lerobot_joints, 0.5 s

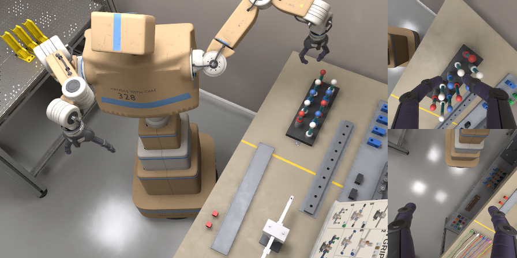R joints 157 -11 -147 66 -65 85 60, 386 -130 1258, 0 0 -100, 0 100 0, 126, tips 0 -74 146, 0 74 147. L joints 47 148 -76 88 -75 34 -41, -82 686 1084, 0 6 -100, -14 99 6, 35, tips 0 26 146, 0 -25 146. Torso joints 516. Base. Camera 947 307 2365, -49 -7 -87, 0 100 -8
{"right_j1.pos": 157.0, "right_j2.pos": -11.0, "right_j3.pos": -146.7, "right_j4.pos": 66.3, "right_j5.pos": -64.9, "right_j6.pos": 85.2, "right_j7.pos": 59.8, "right_grip.pos": 100, "right_thumb_x.pos": 0.0, "right_thumb_y.pos": -74.4, "right_thumb_z.pos": 146.1, "right_index_x.pos": 0.0, "right_index_y.pos": 73.7, "right_index_z.pos": 146.7, "left_j1.pos": 47.3, "left_j2.pos": 147.5, "left_j3.pos": -76.0, "left_j4.pos": 88.1, "left_j5.pos": -75.0, "left_j6.pos": 33.8, "left_j7.pos": -41.1, "left_grip.pos": 28, "left_thumb_x.pos": 0.0, "left_thumb_y.pos": 26.2, "left_thumb_z.pos": 146.4, "left_index_x.pos": 0.0, "left_index_y.pos": -25.3, "left_index_z.pos": 146.2, "t1.pos": 516.0, "forward.pos": 0.0, "left.pos": 0.0, "turn_left.pos": 0.0}

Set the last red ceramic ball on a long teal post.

{"right_j1.pos": 156.9, "right_j2.pos": -10.8, "right_j3.pos": -146.6, "right_j4.pos": 66.3, "right_j5.pos": -64.9, "right_j6.pos": 84.9, "right_j7.pos": 59.8, "right_grip.pos": 100, "right_thumb_x.pos": 0.0, "right_thumb_y.pos": -74.4, "right_thumb_z.pos": 146.1, "right_index_x.pos": 0.0, "right_index_y.pos": 73.6, "right_index_z.pos": 146.8, "left_j1.pos": 50.8, "left_j2.pos": 146.9, "left_j3.pos": -72.5, "left_j4.pos": 88.2, "left_j5.pos": -81.5, "left_j6.pos": 31.1, "left_j7.pos": -42.5, "left_grip.pos": 28, "left_thumb_x.pos": 0.0, "left_thumb_y.pos": 26.2, "left_thumb_z.pos": 146.4, "left_index_x.pos": 0.0, "left_index_y.pos": -25.4, "left_index_z.pos": 146.1, "t1.pos": 516.4, "forward.pos": 0.0, "left.pos": 0.0, "turn_left.pos": 0.0}
